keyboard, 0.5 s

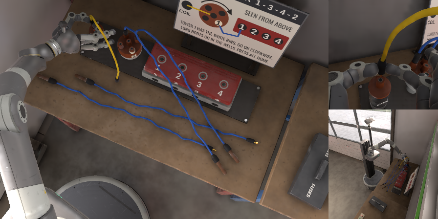R -262 1314 647, 69 28 66, 70 -2 -72, 10, tips 0 -21 158, 30 91 178, 0 13 162, -30 91 178. Base. Camera 1507, 0 97 23, 100 0 0

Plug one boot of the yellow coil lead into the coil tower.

> a1 f12 s1 k2 l1 x10 index 0 1 -1 ring 0 2 -1
